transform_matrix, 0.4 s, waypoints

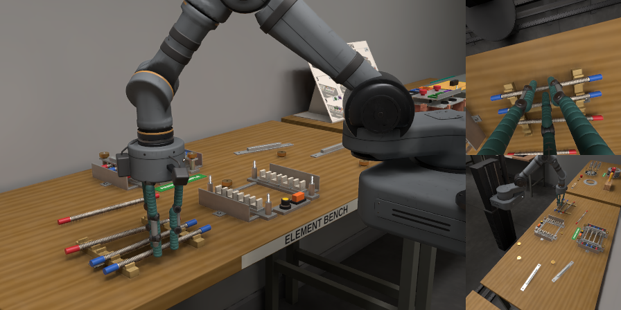R 452 347 29, 0 0 -100, -49 87 0, 30. Base. Camera -299 936 487, 66 -69 -29, -72 -69 -1
matrix: -0.871 -0.491 -0.001 0.452 -0.491 0.871 -0.003 0.347 0.002 -0.002 -1.000 0.029; gripper: 0.030
base: 0.000 0.000 0.000

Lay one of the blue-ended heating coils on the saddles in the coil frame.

gripper: 0.000
